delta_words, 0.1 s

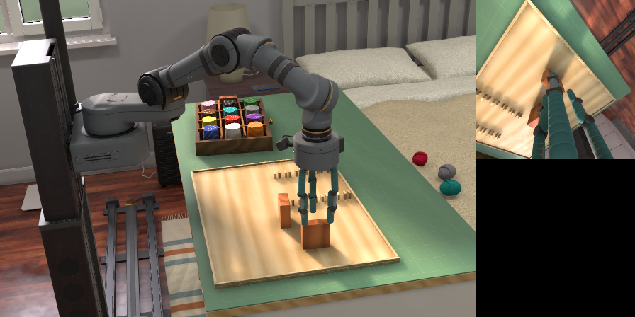R 140 761 1252, 0 100 1, 10 1 -99, 52. Base. Camera 861, -2 44 90, 100 5 0

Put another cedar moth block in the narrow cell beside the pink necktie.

R down 7
